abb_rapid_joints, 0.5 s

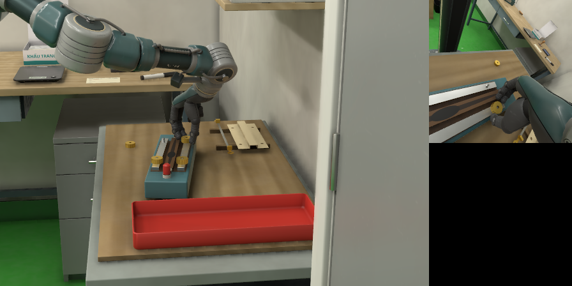R joints 59 37 -73 66 106 -83 -101, 527 -153 81, 1 0 -100, -53 85 -1, 30, tips 16 24 124, 23 70 125, 7 69 125, -9 40 60, -21 39 54. Torso joints 792. Base. Camera 414 -1785 623, 10 94 -32, 99 -11 0
MoveAbsJ [59.2,37.4,-73.1,66.1,105.6,-82.8,-101.3], vmax, fine, tool0;
g_MoveTo 30.3;
Set_thumb [16.2,24.2,124.2];
Set_index [23.2,69.8,124.8];
Set_middle [6.6,69.2,124.8];
Set_ring [-9.4,40.0,59.8];
Set_little [-21.2,39.1,53.9];
Set_torso [791.8];
Set_base [0.0,0.0,0.0];

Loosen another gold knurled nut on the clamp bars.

MoveAbsJ [52.0,53.2,-73.5,91.8,88.0,-44.0,-37.0], vmax, fine, tool0;
g_MoveTo 28.8;
Set_thumb [15.1,25.3,124.2];
Set_index [23.2,68.9,124.8];
Set_middle [6.6,69.6,124.9];
Set_ring [-9.4,40.2,63.8];
Set_little [-21.5,39.3,59.2];
